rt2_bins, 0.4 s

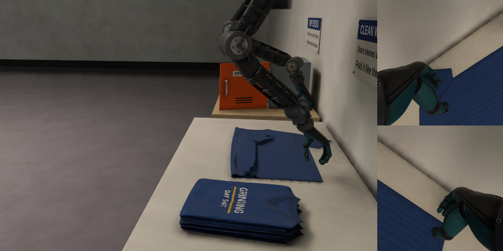R 195 -203 871, -10 0 -100, 100 1 -10, 37, tips 15 21 124, 21 73 125, 4 73 125, -12 74 122. L 165 179 972, -37 -1 -93, -93 -1 37, 42, tips 15 -20 124, 21 -76 125, 4 -77 125, -12 -75 122. Base. Camera -81 -1693 1419, -14 95 -27, 99 15 0

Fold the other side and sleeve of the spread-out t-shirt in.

0 127 122 121 128 123 128 157 128 128 128 128 128 128 128 128 128 128 128 128 156 140 101 129 108 128 157 128 133 129 128 128 129 128 130 129 128 128 128 128 128 128
